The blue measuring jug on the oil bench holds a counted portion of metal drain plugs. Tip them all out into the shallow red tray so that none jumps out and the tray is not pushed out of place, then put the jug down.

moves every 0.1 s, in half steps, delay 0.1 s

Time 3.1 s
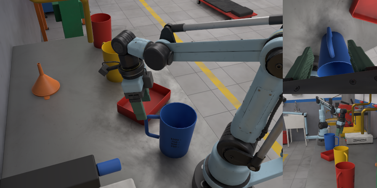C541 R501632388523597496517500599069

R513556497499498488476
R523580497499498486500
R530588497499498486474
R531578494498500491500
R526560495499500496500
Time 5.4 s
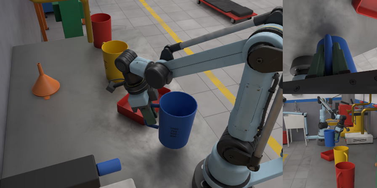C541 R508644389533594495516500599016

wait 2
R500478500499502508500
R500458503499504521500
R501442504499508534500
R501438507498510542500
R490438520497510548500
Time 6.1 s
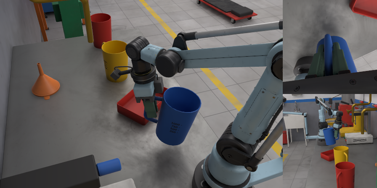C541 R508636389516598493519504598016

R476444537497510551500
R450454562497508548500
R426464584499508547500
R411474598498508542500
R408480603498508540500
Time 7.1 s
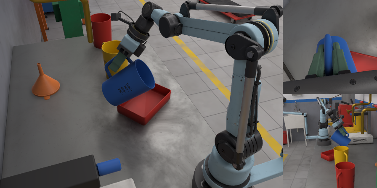C541 R476622427445583493523523595016

R452512568496510547500
R481514540498508542500
R501514517499506531500
R507508502499504518500
R504504499
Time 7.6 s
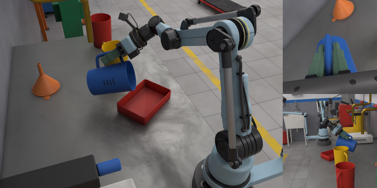C541 R466624442418557497519532593016

hold
hold
hold
R507498499500498510500
R516498498502500522500
R526498497502500532500
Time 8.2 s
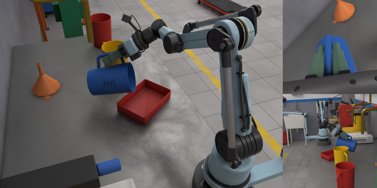C541 R467624442415552497517533593016

R533496497503500533500
R534494498502500532500
R532494498502500529500
R526494497503498526500
R523494497502498522500
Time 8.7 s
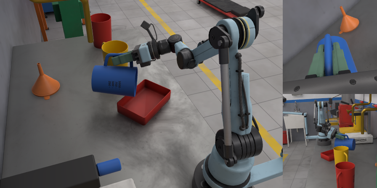C541 R475624441404528498508534594016

R520494497502500519500
R519494498502500516500
R519494498501500517500
R519494498501500517500
R519496498501500517500
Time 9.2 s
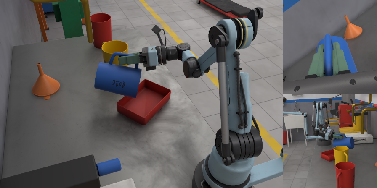C541 R480622440401512498502534594016

R519496498502500516500
R519496498502500516500
R519494498501500517500
R519494498501500517500
R522496498501500517500
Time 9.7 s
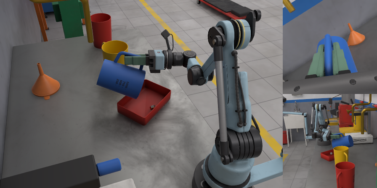C541 R485621440400499498498532595016

R522496498501500517500
R519496498501500517500
R520496497501500517500
R522496498502500519500
R524498499502500519500
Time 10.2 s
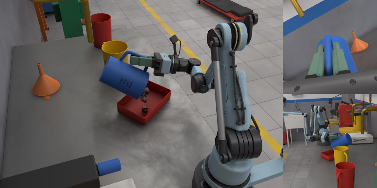C541 R490620439401484499494531595016

R522498498504500518500
R516500498501500512500
hold
hold
hold
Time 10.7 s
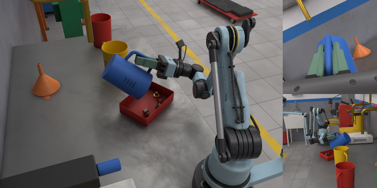C541 R494620439403474498491528595016

hold
hold
hold
hold
R484500502499500488500
R465502504497500474500
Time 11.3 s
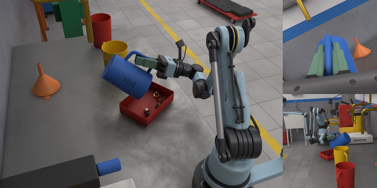C541 R494620439403475498491529595016

R448506505496500460500
R441510506496500452500
R435514505495500448500
R437514507494500447500
R438512505494500447500
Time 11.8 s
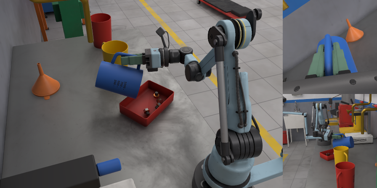C541 R480623440401512498502533594016

R444510506494500447500
R447506504495500445500
R454500503496500447500
R471492489499496447500
R493484472502494448500
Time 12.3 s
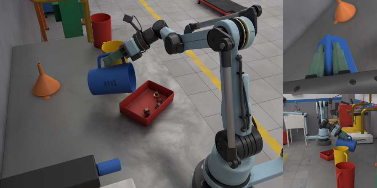C541 R467624441417556496518533593016

R530484441503492449500
R562490413502490450500
R583498399501490456500
R591502396501492459500
R594508396502492463500
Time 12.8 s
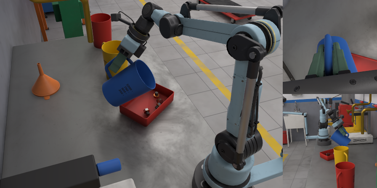C541 R478622423448585493523522595016

R594512393502492463500
R595518395500492462500
R592522397501492459500
R583532405500492454500
R568542418502490450500
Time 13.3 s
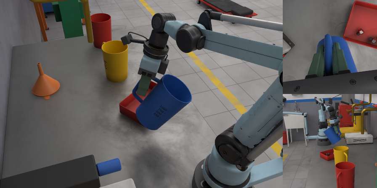C541 R501626397480598492523512597016

R544562445501490446500
R518580471501490446500
R503594488500490452500
R499598493501492459500
R499582496501494472500
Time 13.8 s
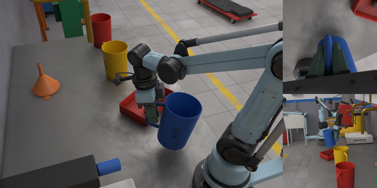C541 R509644387524597494517502598016

R499560498500498484500
R500532500
hold
hold
hold
R500500500
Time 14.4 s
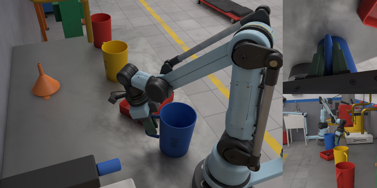C541 R509654387534594494516500599016

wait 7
R500500500500500500527
hold
hold
hold
hold
hold
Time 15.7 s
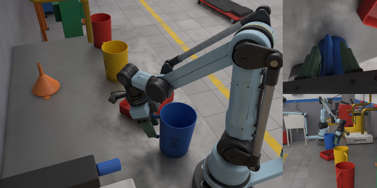C541 R509654387534594494516500599043

R497494500500500500513
R486474501501500504500
R474452503501498507517
R468430505501498512500
R467416506501500512516
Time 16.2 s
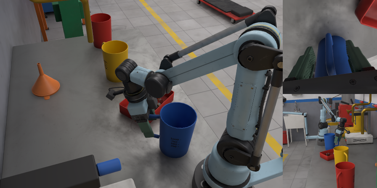C541 R506649387531595495516500599070

R468410505501500512500
R471414505501500512509
R478424504502500509500
R484440502501500507500
R493466501
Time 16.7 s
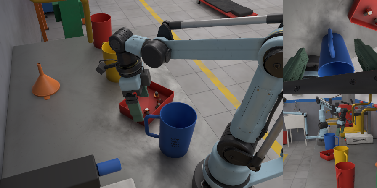C541 R499629389522597496516500599094

R497488500
hold
hold
hold
hold
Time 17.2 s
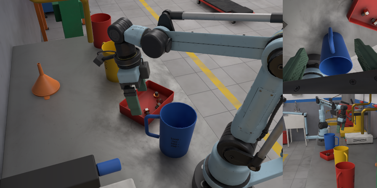C541 R498624389520598496516500599094

hold
hold
hold
hold
hold
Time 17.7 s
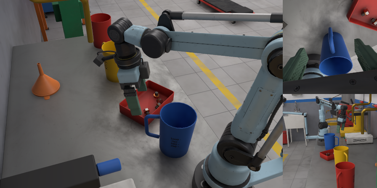C541 R498624389520598496516500599094

done
